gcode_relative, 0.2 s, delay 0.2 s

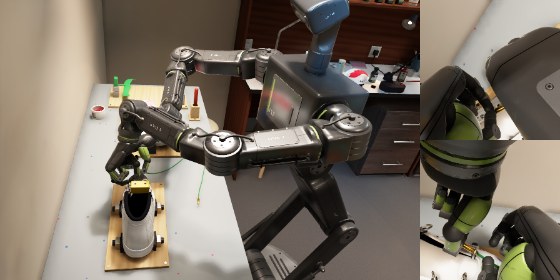R 539 -60 933, 16 60 -79, 97 -26 0, 6, tips 17 32 107, 18 62 108, 6 43 73, -10 39 64, -22 40 57. L 549 -13 941, -36 41 -84, -91 4 41, 0, tips 18 -39 106, 19 -52 108, 7 -45 63, -10 -42 56, -22 -42 51. Base. Camera 655 782 1657, -33 -76 -56, -94 32 11

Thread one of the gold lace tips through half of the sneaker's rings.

T1 G91 G1 X-0.9 Y3.3 Z13.2 A-3.6 B-5.3 C-3.1 S5.8
T1 M100 (ring) 0.0 0.8 1.6
T1 M100 (little) 0.9 -1.0 1.6
T2 G91 G1 X1.4 Y4.8 Z13.7 A-2.2 B-3.9 C-1.0 S0.0
